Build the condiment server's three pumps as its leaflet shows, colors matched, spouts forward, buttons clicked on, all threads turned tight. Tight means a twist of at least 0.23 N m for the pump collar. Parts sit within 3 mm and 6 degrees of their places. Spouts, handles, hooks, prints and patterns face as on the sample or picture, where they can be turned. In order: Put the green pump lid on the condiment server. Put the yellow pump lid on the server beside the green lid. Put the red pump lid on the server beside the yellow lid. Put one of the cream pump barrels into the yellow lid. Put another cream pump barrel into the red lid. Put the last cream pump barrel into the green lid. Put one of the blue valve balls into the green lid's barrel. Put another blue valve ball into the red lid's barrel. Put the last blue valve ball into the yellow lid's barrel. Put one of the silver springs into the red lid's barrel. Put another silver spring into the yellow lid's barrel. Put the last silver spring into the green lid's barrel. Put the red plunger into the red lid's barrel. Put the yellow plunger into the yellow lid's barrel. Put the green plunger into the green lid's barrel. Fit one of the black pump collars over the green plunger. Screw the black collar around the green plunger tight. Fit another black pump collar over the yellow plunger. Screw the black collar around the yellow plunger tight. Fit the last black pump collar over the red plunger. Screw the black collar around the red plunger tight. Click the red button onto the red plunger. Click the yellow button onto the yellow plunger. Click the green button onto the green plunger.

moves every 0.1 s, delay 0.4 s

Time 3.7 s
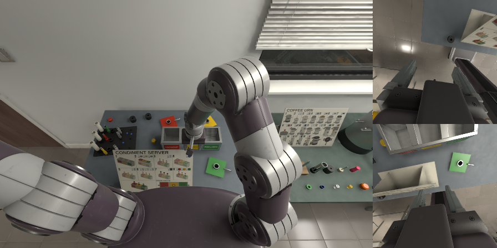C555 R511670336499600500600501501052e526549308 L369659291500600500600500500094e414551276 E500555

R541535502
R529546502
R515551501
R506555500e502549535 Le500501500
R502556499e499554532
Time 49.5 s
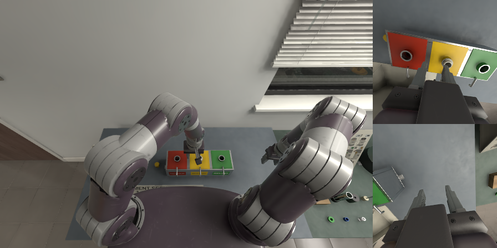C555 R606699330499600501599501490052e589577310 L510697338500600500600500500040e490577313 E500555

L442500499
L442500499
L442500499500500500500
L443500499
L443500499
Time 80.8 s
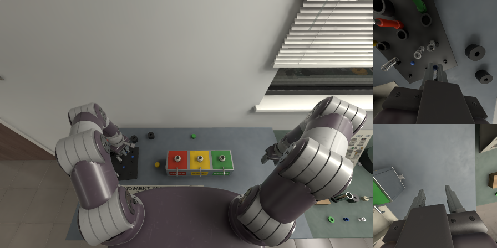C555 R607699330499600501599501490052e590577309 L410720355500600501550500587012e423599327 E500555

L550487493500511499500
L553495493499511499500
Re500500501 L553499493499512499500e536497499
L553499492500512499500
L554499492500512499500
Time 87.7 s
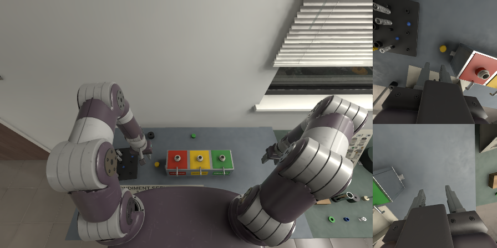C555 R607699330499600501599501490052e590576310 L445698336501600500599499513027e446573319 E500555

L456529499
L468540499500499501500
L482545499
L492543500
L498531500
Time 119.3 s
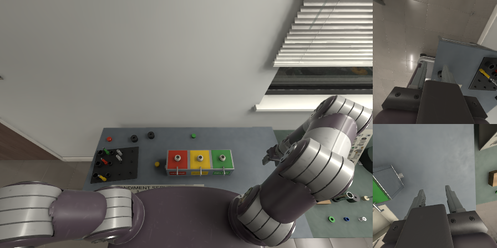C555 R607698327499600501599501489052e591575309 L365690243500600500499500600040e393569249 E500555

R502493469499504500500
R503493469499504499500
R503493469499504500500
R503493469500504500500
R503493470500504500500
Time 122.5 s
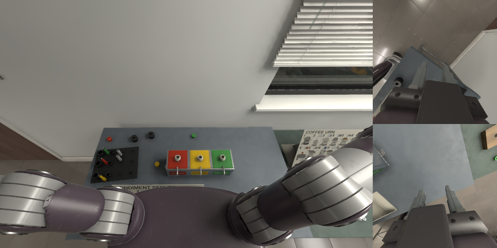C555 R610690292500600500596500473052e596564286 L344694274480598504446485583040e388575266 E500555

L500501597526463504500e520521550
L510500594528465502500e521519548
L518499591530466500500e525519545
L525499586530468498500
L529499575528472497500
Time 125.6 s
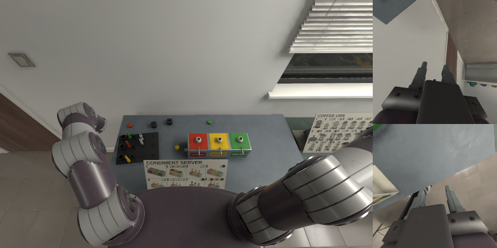C555 R610689292500600500596500473052e596564285 L363698386444571543439500421040e416600326 E500555

B471531500
B478524499
B485516499
B492508500
B497506499
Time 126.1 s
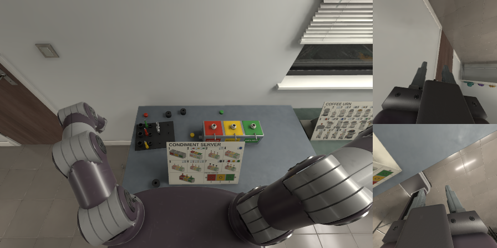C555 R610689293500600500596500473052e597564286 L364698387444571543439500421040e417601327 E500555

B499512493
B498524486
B497536480
B495548474
B495556469
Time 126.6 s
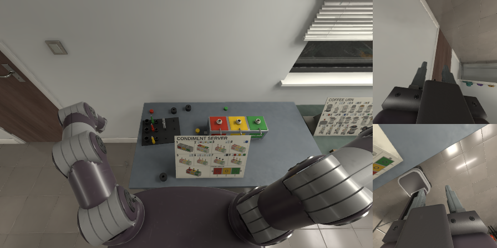C555 R610689292500600500596500473052e597564286 L363698387444571543439500421040e416600327 E500555

B495561466
B495565464
B495564463
B495562465
B495558467
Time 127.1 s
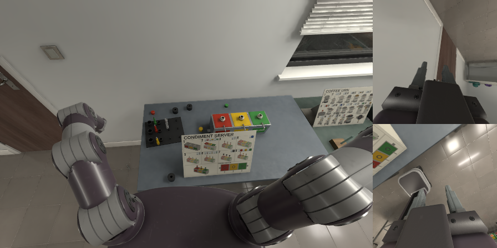C555 R609689292500600500596500473052e596563286 L362698386444571543439500420040e415601326 E500555

B495551471
B496543476
B497532483
B498520489
hold
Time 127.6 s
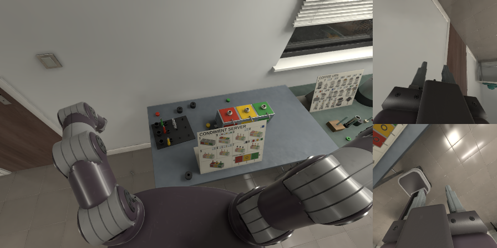C555 R610689292500600500596500473052e597564286 L364698386444571543439500421040e417601327 E500555

hold
hold
hold
hold
hold
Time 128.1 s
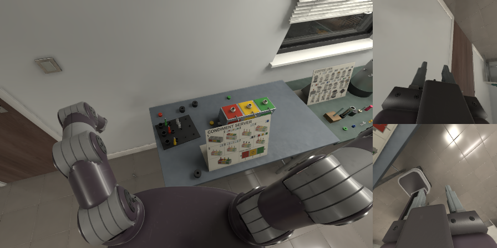C555 R611689292500600500596500473052e599564285 L364698387444571543439500421040e418600327 E500555

hold
hold
hold
hold
R500501499 L500501499
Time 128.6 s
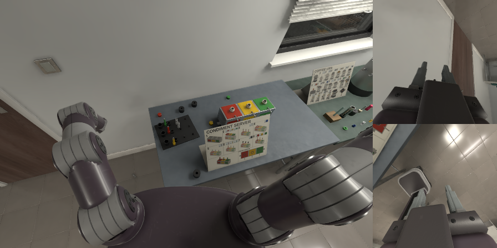C555 R610689292500600500596500473052e597564285 L363698386444571543439500421040e416601326 E500555

R499504499e500505500 L499504499e500505500
R500508499e499509500 L500508499e500509500
R500511499e499512500 L500511499e500512500
R500514499e500514500 L500513499e500514500
R500517499e500518500 L500517499e500518500
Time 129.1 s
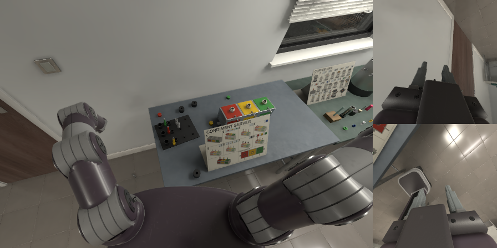C555 R610690292500600500596500473052e596564285 L363698386444571543439500421040e416601326 E500555

R500520499e500521500 L500520499e500521500
R500523499e501523501 L500522499e500523500
R500526499e503526502 L500525499e500526500
R500525499e502525501 L500524499e500525500
R500523499e500524500 L500523499e500524500
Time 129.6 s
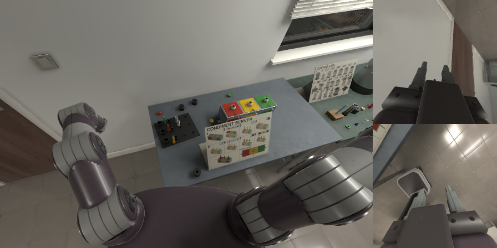C555 R610690292500600500596500473052e597564285 L363698386444571543439500421040e416601326 E500555

R500522499e499523500 L500522499e500523500
R500522499e500523500 L500522499e500523500
R500522499e500522500 L500521499e500522500
R500522499e500522500 L500521499e500522500
R500521499e500521500 L500521499e500522500
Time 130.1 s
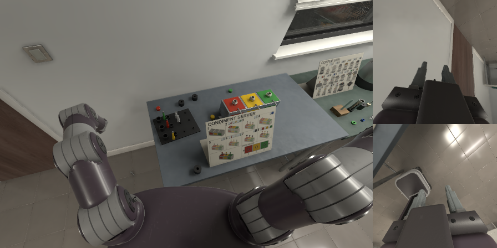C555 R610691292500600500596500473052e597565286 L363699386444571543439500421040e416602326 E500555

R500520499e500521500 L500520499e500521500
R500518500e499519500 L500518499e500519500
R500520500e500521501 L500520499e500521500
R500521499e500521500 L500520499e500522500
R500522499e501522500 L500521500e500522500
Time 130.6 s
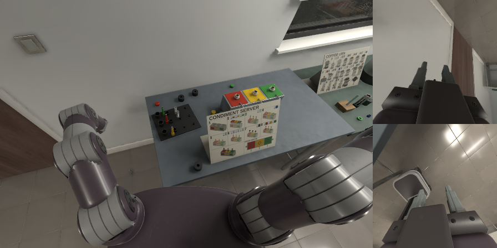C555 R610691292500600500596500473052e597565286 L363700386444571543439500421040e416602326 E500555

R500521499e500521500 L500520500e500521501
R500520499e500521500 L500520499e500521500
R500518499e499519500 L500519499e500520500
R500519499e500520500 L500519499e500520500
R500519499e500520500 L500519499e500520500
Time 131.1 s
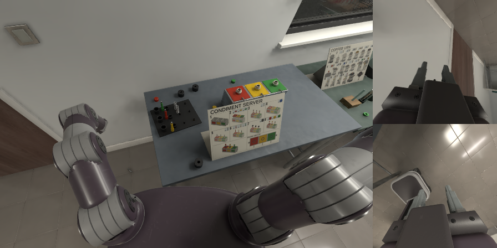C555 R610691292500600500596500473052e597565286 L363700386444571543439500421040e416602326 E500555

R500519499e500520500 L500519499e500520500
R500519499e500520500 L500519499e500520500
R500519500e500520501 L500518499e500520500
R500519500e500520501 L500518500e500519500
R500519499e500520500 L500518500e500519500
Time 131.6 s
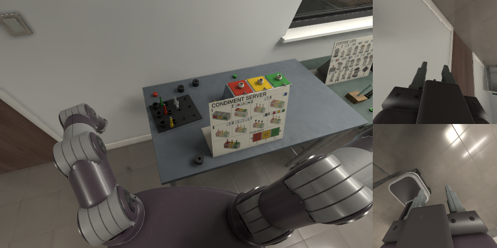C555 R610691292500600500596500473052e597565286 L363700386444571543439500421040e416602327 E500555

R500519499e500519500 L500518499e500519500
R500518499e500519500 L500518499e500519500
R500517499e500518500 L500517499e500518500
R500517499e500518500 L500517499e500518500
R500517499e500518500 L500517499e500518500
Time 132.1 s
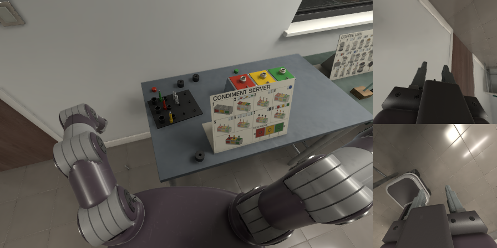C555 R610691292500600500596500473052e597565286 L363700386444571543439500421040e416602327 E500555

R500517500e500518500 L500517499e500518500
R500518500e500518501 L500517500e500518500
R500518499e500519500 L500517500e500519500
R500518499e500519500 L500518499e500519500
R500517499e500517500 L500516499e500517500
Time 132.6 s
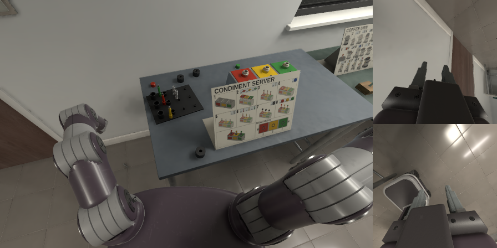C555 R610691292500600500596500473052e597565286 L363700386444571543439500421040e416602326 E500555

R500516499e500517500 L500516499e500517500
R500517499e500517500 L500516500e500518500
R500517500e500518501 L500517500e500518500
R500517500e500517501 L500517499e500517500
R500516499e500517500 L500516499e500516500
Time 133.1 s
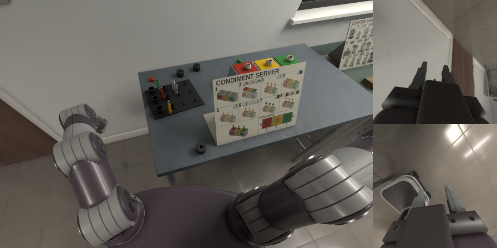C555 R610691292500600500596500473052e597565286 L363700386444571543439500421040e416602326 E500555

R500515499e500516500 L500515499e500516500
R500513499e499514500 L500513499e500514500
R500511500e498512500 L500511500e501513499
R500508500e497510498 L500507500e501509499
R500504499 L500504499
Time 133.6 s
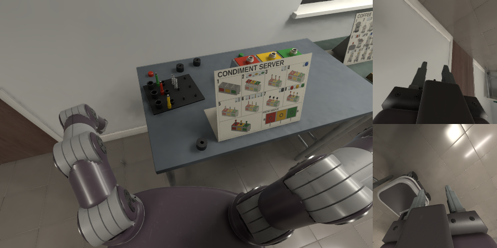C555 R610692292500600500596500473052e597566286 L363700386444571543439500421040e416603327 E500555

R500501499e499502499 L500500499e500502500
Re501501501
hold
L500500500
hold
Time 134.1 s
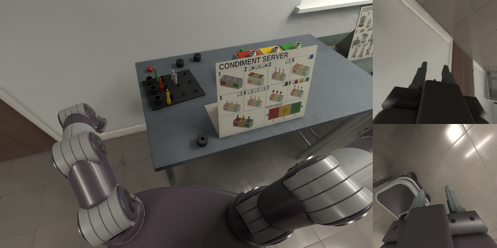C555 R610690292500600500596500473052e596564285 L363698386444571543439500421040e416601326 E500555

Re500502500 Le500501500
R500502499e500503500 L500502499e500503500
R500506499e500507500 L500505499e500506500
R500509500e500510500 L500508500e500509500
R500512500e500513500 L500511500e500512501
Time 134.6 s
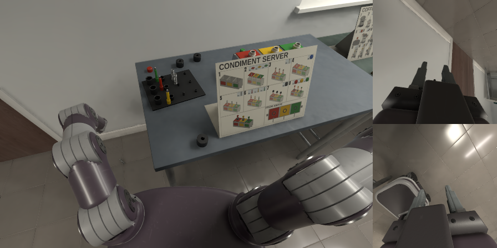C555 R610690292500600500596500473052e596564285 L363699386444571543439500421040e416602326 E500555

R500515499e501515500 L500515499e500515501
R500518499e503518501 L500518499e500519500
R500519500e503519502 L500519499e500519501
R500517500e501517501 L500516500e500517501
R500515499e500515500 L500515500e500516500
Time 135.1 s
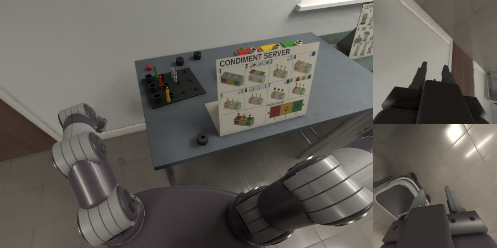C555 R610690292500600500596500473052e596565286 L363699386444571543439500421040e416602326 E500555

R500515499e500516500 L500515499e500516500
R500515500e500515500 L500515499e500516500
R500515500e500515500 L500514500e500515500
R500515499e500516500 L500515500e500516500
R500515499e500516500 L500515499e500516500
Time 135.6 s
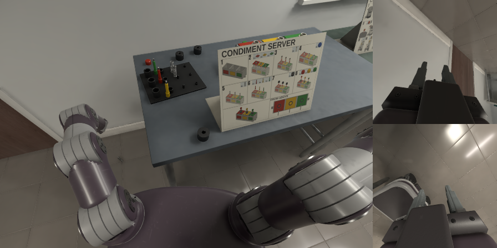C555 R610692292500600500596500473052e597566286 L363700386444571543439500421040e416603327 E500555

R500514499e500515500 L500514499e501516499
R500515500e500516501 L500515499e500516500
R500515500e500515501 L500514500e500515501
R500514499e500515500 L500513500e500514501
R500514499e500514500 L500514500e500514500
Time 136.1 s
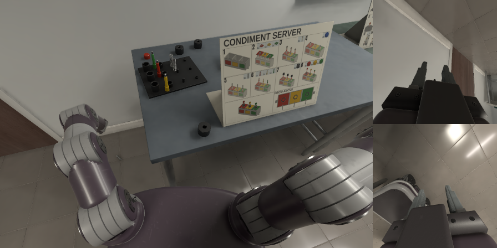C555 R610692292500600500596500473052e597566286 L363700386444571543439500421040e416603327 E500555

R500514500e500514500 L500514499e500515500
R500515500e500515501 L500514499e500515500
R500513499e499513500 L500512500e501514499
R500513499e499513500 L500513500e501514500
R500514500e500514500 L500514499e500515500
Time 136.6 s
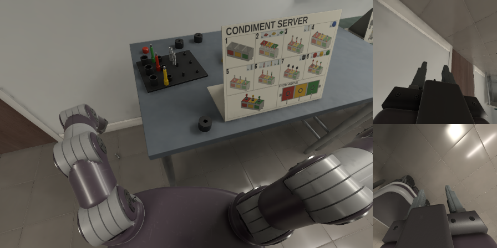C555 R610692292500600500596500473052e597566286 L363700386444571543439500421040e416603327 E500555

R500515500e500516500 L500515499e500515500
R500515500e500515500 L500515500e500516500
R500515499e500516500 L500515500e500516500
R500515499e500516500 L500515499e500516500
R500515500e500516500 L500515499e500516500
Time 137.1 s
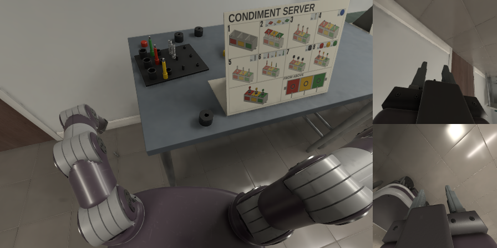C555 R610692292500600500596500473052e597567286 L363700386444571543439500421040e416604327 E500555

R500515500e500516500 L500515500e500516500
R500516500e500516500 L500515500e501516500
R500515499e500516500 L500514499e501516500
R500515499e500516500 L500515499e500516500
R500515500e500516500 L500514500e500516501
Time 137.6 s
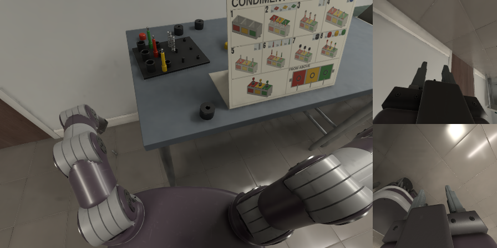C555 R610692292500600500596500473052e597566286 L363700386444571543439500421040e416603327 E500555

R500516500e500517500 L500515500e500516500
R500516500e500516500 L500515500e500516500
R500515499e500516500 L500515500e500516500
R500515499e500515500 L500515500e500516500
R500515500e500516500 L500515499e500516500
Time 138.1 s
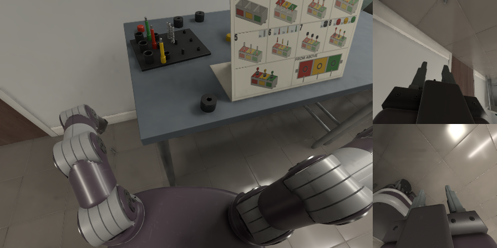C555 R610692292500600500596500473052e597566286 L363700386444571543439500421040e416603326 E500555

R500515500e500516500 L500514499e500515500
R500514500e500515500 L500514500e500515500
R500514499e500515500 L500514500e500515500
R500514500e500515500 L500514500e500515500
R500514500e500515500 L500514499e500515500
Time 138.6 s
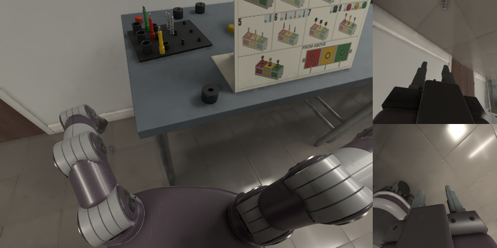C555 R610692292500600500596500473052e597566286 L363700386444571543439500421040e416603326 E500555

R500514500e500515500 L500514500e500515500
R500514499e500515500 L500514500e500515500
R500514499e500514500 L500513500e500514500
R500513500e500514500 L500513499e500513500
R500513500e500514500 L500512499e500513500
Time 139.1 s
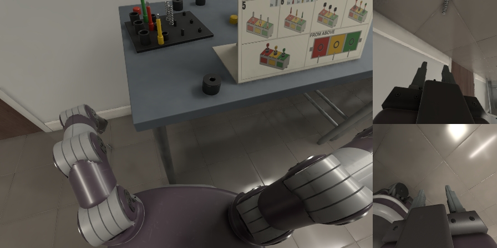C555 R610692292500600500596500473052e597566286 L363700386444571543439500421040e416603326 E500555

R500512500e500513500 L500512500e501513500
R500512500e500513500 L500512500e501513500
R500513500e501514500 L500513500e500514500
R500513499e501514500 L500512500e500513500
R500512499e500512500 L500511500e500512500
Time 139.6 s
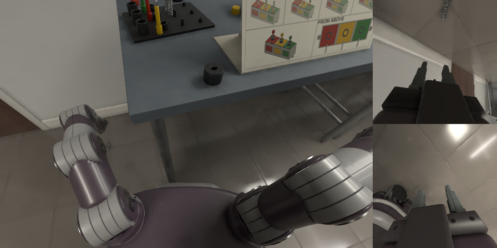C555 R610692292500600500596500473052e597567286 L363700386444571543439500421040e416604327 E500555

R500511500e500512500 L500511500e500512500
R500511500e500512500 L500511500e500512500
R500511500e500512500 L500511500e500511500
R500511500e500512500 L500511499e500511500
R500511500e500512500 L500511499e500511500
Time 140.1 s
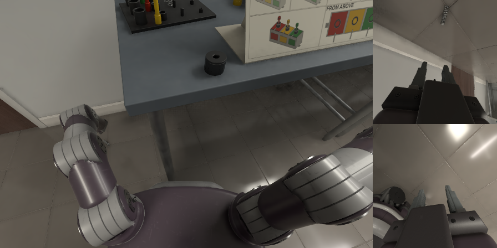C555 R610692292500600500596500473052e597566286 L363700386444571543439500421040e416603327 E500555

R500511500e500512500 L500511500e501512500
R500512500e500512500 L500511500e501512500
R499512500e500513500 L501512500e501513500
R500512499e500512500 L500511500e500512500
R500510499e500512500 L500510500e500511500
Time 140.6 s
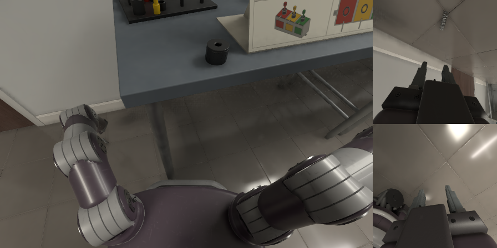C555 R610692292500600500596500473052e597566286 L363700386444571543439500421040e416603327 E500555

R500508500e499509499 L500507499e500509500
R500505500e498507499 L500504500e500506500
Re498504499 Le500503500
hold
Re500501500 Le500501500
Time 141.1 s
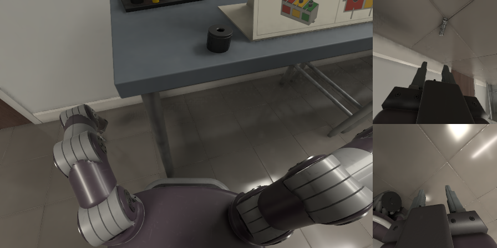C555 R610692292500600500596500473052e597566286 L363700386444571543439500421040e416603327 E500555

L500500499
hold
L500501500
L500506499
L501514498500499500500
L501525497
